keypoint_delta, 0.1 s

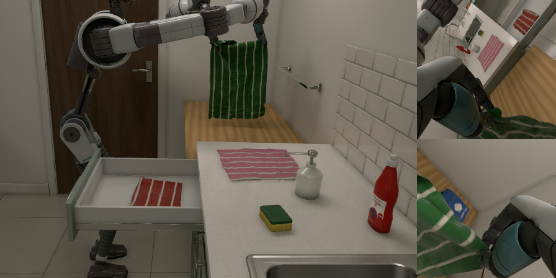R 314 197 2245, 34 94 0, -4 2 100, 0, tips 23 50 152, 30 70 154, 6 70 153. L 36 199 2232, 41 91 -1, -5 3 100, 0, tips 21 -51 151, 29 -70 154, 6 -67 153. Base. Camera 1503, 2 33 94, 100 -5 0

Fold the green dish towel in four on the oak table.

R499509498500500505500500496t500506498i500495499m500498499 L501504498497500500497500500t501494498i500506498m500500500 B500500500
